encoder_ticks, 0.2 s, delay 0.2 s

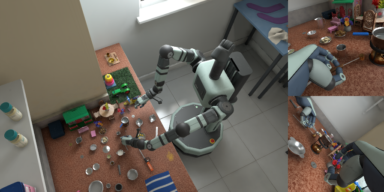R joints 130 -1 23 119 13 53 -5, 555 -56 72, 48 12 -87, 84 22 49, 13, tips 15 22 91, 14 57 92, 5 36 62, -8 34 55. L joints 100 12 12 50 -29 -18 11, 693 111 20, -7 -61 -79, -99 11 0, 0, tips 15 -29 90, 16 -45 92, 5 -36 57, -8 -35 51. Torso joints 606. Base. Camera 705 683 1557, -13 -48 -87, -96 28 -1
3530,2042,2305,3398,2192,2656,1992,13,15,22,91,14,57,92,5,36,62,-8,34,55,3188,2186,2184,2618,1717,1847,2168,0,15,-29,90,16,-45,92,5,-36,57,-8,-35,51,606,0,0,2048

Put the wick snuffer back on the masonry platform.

3530,2042,2305,3399,2193,2656,1992,13,15,21,91,14,57,92,5,36,62,-8,34,55,3237,2190,2136,2701,1717,1879,2128,0,15,-31,89,17,-43,91,5,-36,57,-8,-35,51,606,0,0,2048
